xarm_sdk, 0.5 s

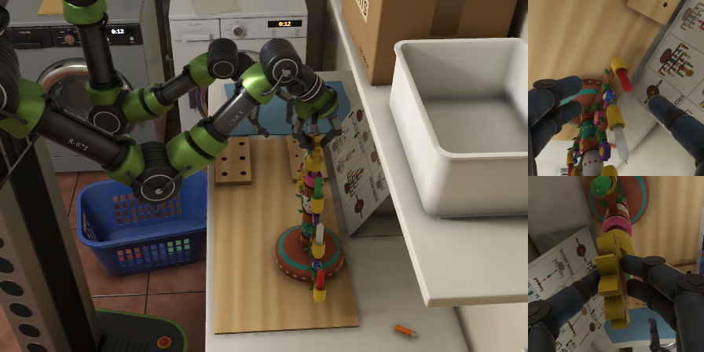R 629 59 388, 1 16 -99, -99 -11 -3, 11, tips 0 -15 146, 12 11 146, -12 14 146. L 510 273 265, 31 -7 -95, 81 54 23, 55, tips 0 36 145, 12 -36 147, -12 -36 146. Base. Camera 707 -1022 1233, -13 74 -66, 99 17 0
right.set_servo_cartesian([629.5, 59.5, 388.0, -178.1, 9.3, -83.6])
right.set_gripper_position(73)
right.move_thumb(0.0, -15.3, 145.6)
right.move_index(11.5, 11.4, 146.2)
right.move_middle(-11.5, 14.0, 145.5)
left.set_servo_cartesian([509.7, 272.7, 264.6, 166.4, 13.0, 120.4])
left.set_gripper_position(369)
left.move_thumb(0.0, 36.3, 145.0)
left.move_index(11.5, -35.6, 146.6)
left.move_middle(-11.5, -35.6, 146.3)
base.move(0.0, 0.0, 0.0)

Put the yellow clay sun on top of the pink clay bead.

right.set_servo_cartesian([629.5, 59.3, 373.4, -178.1, 9.3, -83.6])
right.set_gripper_position(0)
right.move_thumb(0.0, 5.3, 135.9)
right.move_index(11.5, -3.9, 139.2)
right.move_middle(-11.5, -4.3, 137.3)
left.set_servo_cartesian([509.6, 272.8, 264.6, 166.4, 13.0, 120.4])
left.set_gripper_position(371)
left.move_thumb(0.0, 35.9, 145.0)
left.move_index(11.5, -36.3, 146.7)
left.move_middle(-11.5, -35.6, 146.4)
